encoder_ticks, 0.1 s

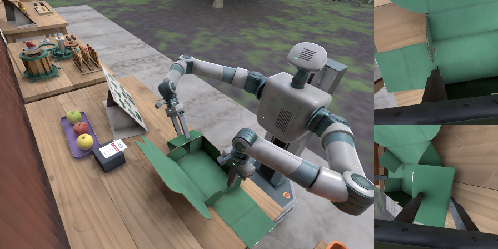R joints 98 56 -93 101 -56 66 -141, 592 -200 97, -1 63 -78, 1 -78 -63, 69. L joints 102 34 -90 104 102 -94 70, 582 144 99, 0 -1 -100, 0 -100 1, 0. Torso joints 512. Base. Camera 1055 445 868, -45 -61 -66, -83 56 5
3161,2687,991,3202,1416,2801,439,69,3214,2434,1023,3227,3204,982,2844,0,512,0,0,2048

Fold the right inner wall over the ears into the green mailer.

3242,2585,954,3216,1331,2855,590,65,3207,2434,1016,3230,3194,987,2846,0,511,0,0,2048
